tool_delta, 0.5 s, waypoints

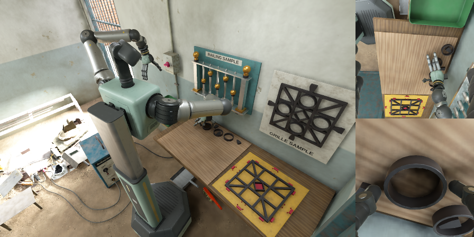R 146 1023 1143, 5 98 18, -96 0 28, 83, tips 0 -51 145, 23 102 129, 0 49 147, -23 102 129. L -247 570 1269, 17 98 -7, 74 -8 67, 126, tips 0 76 145, 23 -74 147, 0 -74 147, -23 -74 147. Base. Camera 1058, -6 63 78, 100 10 0

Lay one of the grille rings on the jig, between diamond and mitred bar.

R500500501500500500488t500506500i500500501m500490500r500500501 L500500500 B500500500
